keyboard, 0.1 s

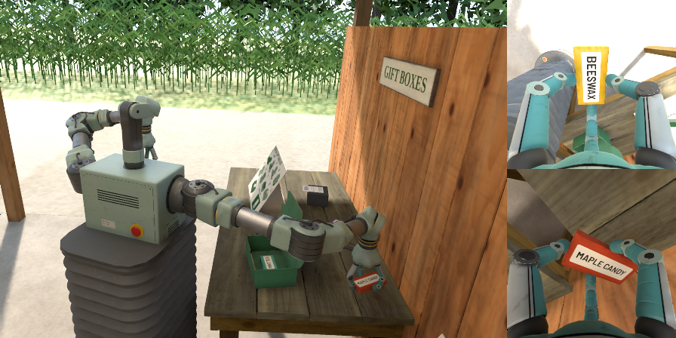R 410 792 1035, 7 100 3, 89 -7 45, 66, tips 0 -44 147, 34 19 146, -35 19 146. L -449 588 1530, -6 99 10, -3 -10 99, 50, tips 0 32 146, 28 -16 147, -31 -17 146. Base. Camera 904, 2 36 93, 100 -5 0

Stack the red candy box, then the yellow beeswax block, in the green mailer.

R> a21 r3 s17 q9 x15 L> x15
